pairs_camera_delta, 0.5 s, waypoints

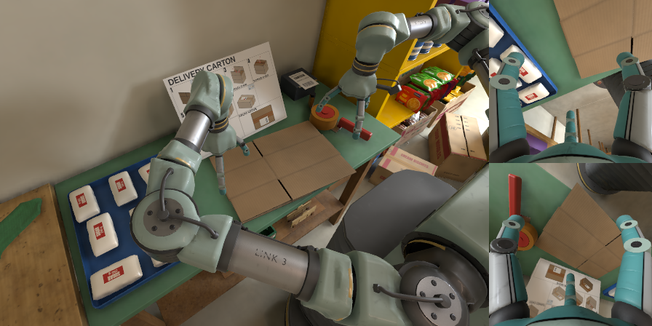R 303 -141 771, 2 63 78, -82 45 -34, 142, tips 0 -82 147, 71 41 147, -71 41 147. L -63 6 713, 2 63 78, 82 -45 34, 142, tips 0 82 147, 71 -41 147, -71 -41 147. Base. Camera 733, -2 -63 -78

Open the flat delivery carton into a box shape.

R: position x=+1 y=+0 z=+0 rotation rx=+0.0 ry=-0.1 rz=+0.1 | L: position x=+2 y=+0 z=-1 rotation rx=+0.0 ry=-0.1 rz=+0.1 | base forward=+19 left=+28 turn_left=-5.2
